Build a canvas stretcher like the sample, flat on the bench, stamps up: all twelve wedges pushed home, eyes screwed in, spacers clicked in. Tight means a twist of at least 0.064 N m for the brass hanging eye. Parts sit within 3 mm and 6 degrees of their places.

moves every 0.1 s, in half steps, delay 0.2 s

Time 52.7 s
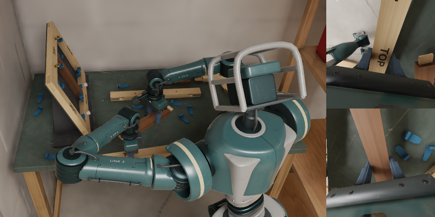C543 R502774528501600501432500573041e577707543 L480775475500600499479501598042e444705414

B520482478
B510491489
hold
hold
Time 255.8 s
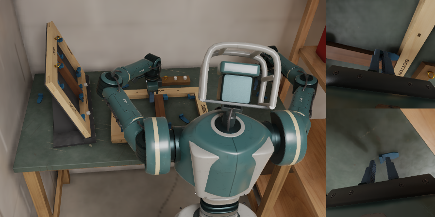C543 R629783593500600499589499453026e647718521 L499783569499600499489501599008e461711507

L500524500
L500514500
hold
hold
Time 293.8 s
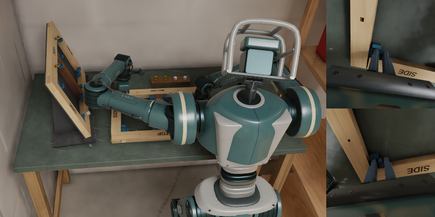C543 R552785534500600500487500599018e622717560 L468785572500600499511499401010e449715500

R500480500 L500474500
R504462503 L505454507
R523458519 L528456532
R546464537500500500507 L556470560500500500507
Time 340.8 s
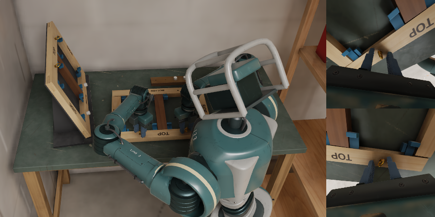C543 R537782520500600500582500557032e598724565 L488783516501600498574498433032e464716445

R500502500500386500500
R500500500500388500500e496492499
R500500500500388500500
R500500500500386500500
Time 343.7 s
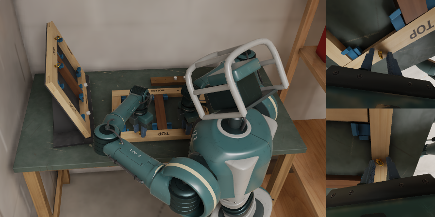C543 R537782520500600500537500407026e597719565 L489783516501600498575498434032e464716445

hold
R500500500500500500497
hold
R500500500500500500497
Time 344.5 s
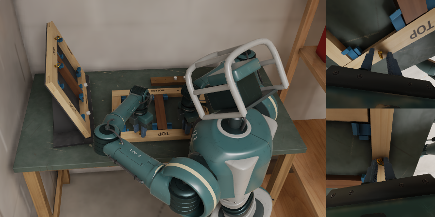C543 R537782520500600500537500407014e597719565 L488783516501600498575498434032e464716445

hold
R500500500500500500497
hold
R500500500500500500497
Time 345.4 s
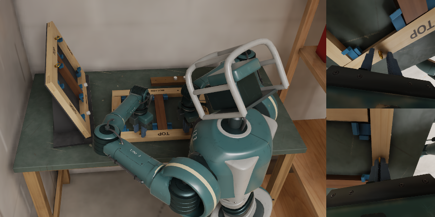C543 R537782520500600500537500407003e597719565 L488783516501600498575498434032e464716445

R502510500498554500500e502498500
R502510500498576500500
R502508500498594498507
R502508498498604498500 L500500500500500500497
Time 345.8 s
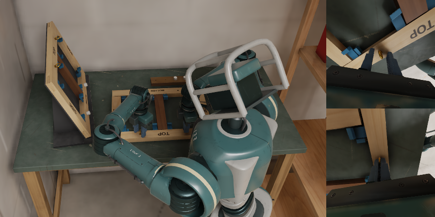C543 R537782520499600500515500401004e597719565 L489783516501600498575498434032e464716445

R502508498500610500500 L500500500
R503506496500608500500
R501506496498610500500 L498500500500500500497
R500506498498608500500e502502500
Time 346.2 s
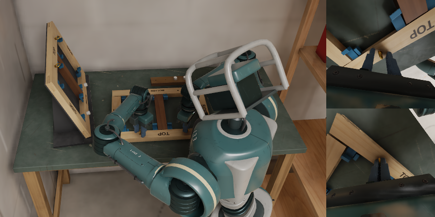C543 R537782520500600501443500418004e597720565 L489783516501600498575498434029e464716445

R500506498498610500500 L500500500500500500497
R500506498500610500500
R498506498500610500500 L500502500500500500497
R498506500500608502500
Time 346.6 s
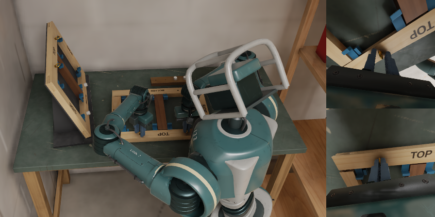C543 R537782520500600500401500486004e598721565 L488783516501600498575498434023e464716445

R498506500500610502500e504502501 L500500500500500500497
R498504502500610502500
R498504502500610500500 L500500500500500500497
R498504502500610500500 L500500500500504500500
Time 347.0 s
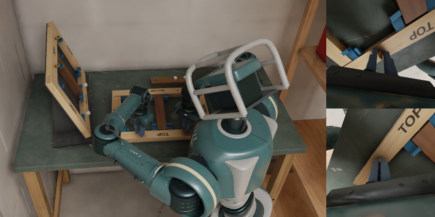C543 R537782520500600500423500564004e598722565 L488783516501600499575499434017e464716445

R498504502500608500500 L500502500500520500497
R497504504502610500500 L500506500500540500500
R497504504502610500500e498502500 L500506500500566500497
R497504504502608500500 L500504500500584500500
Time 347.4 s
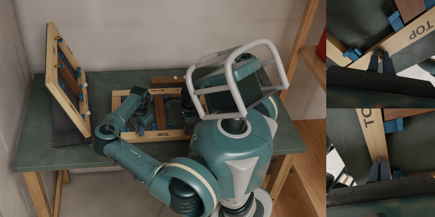C543 R537782519500600499495501600004e598724565 L488783516500600499570499429012e464716445

R499504504500608500500 L500502500500570500497
R499504506500610500500 L498502502500546500500
R499504506502610500500 L498502502500528500500
R501504504502610500500e502500500 L498502502500520500500
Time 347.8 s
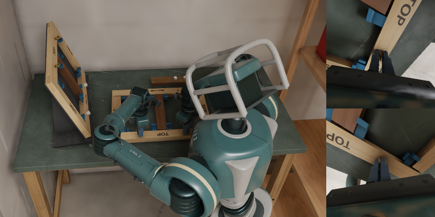C543 R537783519500600500562500578004e598725565 L489784515500600499530499405009e464717445

R502504502500610500500 L498502500500518500500
R504504503500604498500 L498502502500518500500
R504504503500584498500 L498502502500518500500
R504504503500560498500 L498502500500516500500
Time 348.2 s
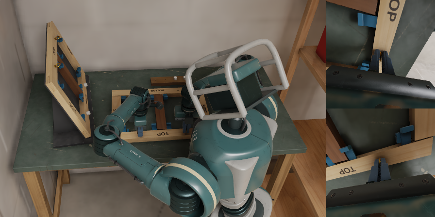C543 R537783519499600500600501497004e598726565 L489784516501600499507499400008e464717445

R506504503500532498500 L498502500500516502500
L498502500500516502500
L498502502500510500500
hold
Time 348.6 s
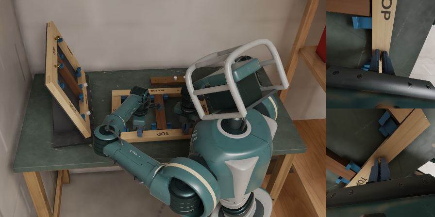C543 R536783519499600500588501452004e598727564 L489784516500600498494498400008e464717446

hold
L496502501502500500521
hold
L500500500
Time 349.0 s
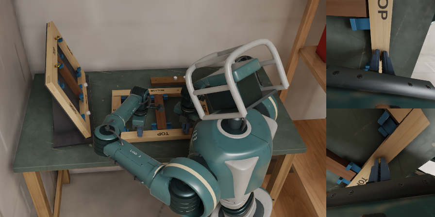C543 R537783520499600500587501452004e598727564 L489784516501600498489498401008e464717446

hold
L500496500
L500476502
L498452498
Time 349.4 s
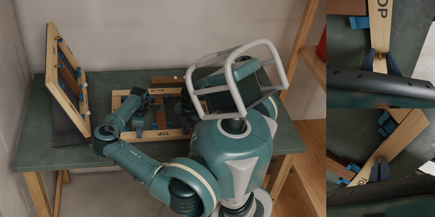C543 R537783520499600500587501451004e598727564 L489784516501600499489499401029e464717445

L493438474
L486436448498500500511
L478446424
L476460412
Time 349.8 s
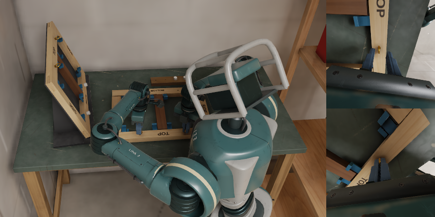C543 R537783520499600500587501452004e598727564 L488775513500600499489499401029e462712443

L478472422
L484480444e478480447
L494490470
hold
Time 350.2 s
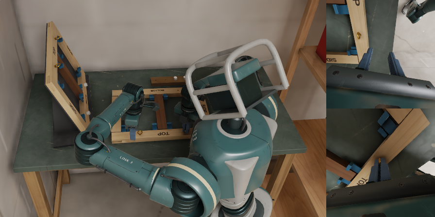C543 R537783520499600500587501451004e599727564 L483766496501600499489499401040e453707427

hold
hold
R502504500500500498529
hold
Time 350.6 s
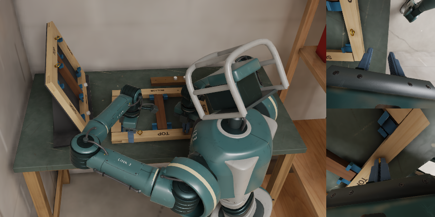C543 R537783520499600500587501451004e599727564 L482764493501600498489499401040e452705424

R500502500500500500500
hold
hold
hold
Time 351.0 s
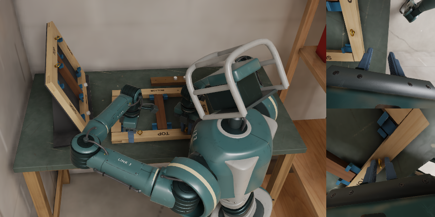C543 R537783520500600500587500451026e598727564 L482764493501600498489498401040e452705424

R500500500500496500500
R500498500500476500500
R500498500500452500500
R498496502500426500500
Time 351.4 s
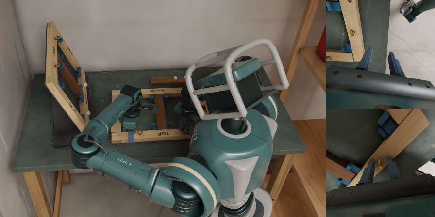C543 R537783520500600500588500452033e598727564 L482764493501600498489498401040e452705424

R498496502500404500500e498488502
R498498500500394500500
R500500500500392500500
R500500500500390500500
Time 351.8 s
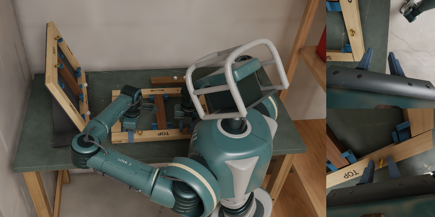C543 R537782520500600500600500504033e598726565 L482764493501600498489498401040e452705424

R500500500500390500500
R500500500500392500500e500490502
R500500500500394500500
R500500500500392500500
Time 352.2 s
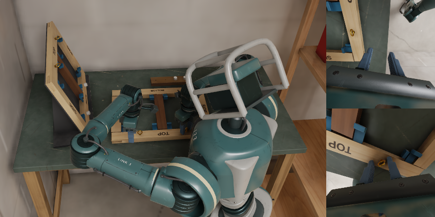C543 R537782520500600500564500577033e598725565 L482764493501600498489498401040e452705424

R500500500500396500500
R500500500500418500500
R500500500500444500500
R500500500500468500500
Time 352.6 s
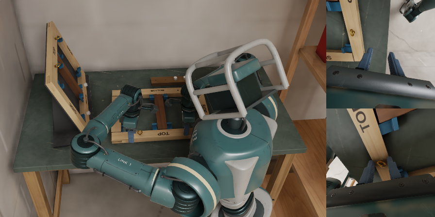C543 R537782520500600500489500599033e598724565 L482764493501600498489498401040e452705424

hold
hold
R500500500500500500497
hold
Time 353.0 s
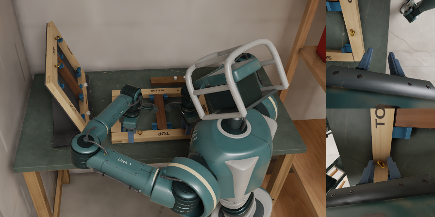C543 R537782520500600500463500593033e598724565 L482764493501600498489498401040e452705424

R500500500500500500497
hold
R500500500500502500497
hold
